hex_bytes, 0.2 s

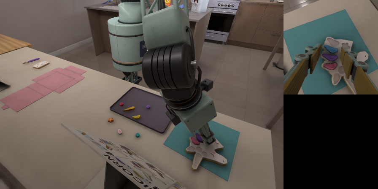R 211 440 335, 46 87 19, 39 0 -92, 53. Camera 486, 0 62 78, 100 0 0

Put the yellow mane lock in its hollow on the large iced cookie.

800800800800800800C03
